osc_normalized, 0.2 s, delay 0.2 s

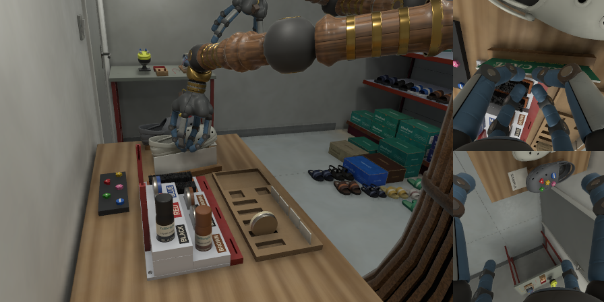R 591 -474 415, 37 -17 -91, 67 -63 39, 195, tips 0 -110 179, 109 0 179, 0 109 179, -109 0 179. L 748 -222 108, 17 12 -98, -30 -94 -17, 22, tips 0 21 179, 21 0 179, 0 -21 179, -21 0 179. Camera 646 774 531, -3 -91 -40, -100 2 3

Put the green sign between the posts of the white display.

[0.000, 0.000, 0.000, 0.000, 0.000, 0.000, -1.00, 0.000, 0.000, 0.000, 0.000, 0.000, 0.000, 0.000, 0.000, 0.000, 0.000, 0.000, 0.000, 0.003, 0.000, -0.083, 0.010, 0.001, 0.002, 0.78, 0.000, 0.000, 0.000, 0.000, 0.000, 0.000, 0.000, 0.000, 0.000, 0.000, 0.000, 0.000]
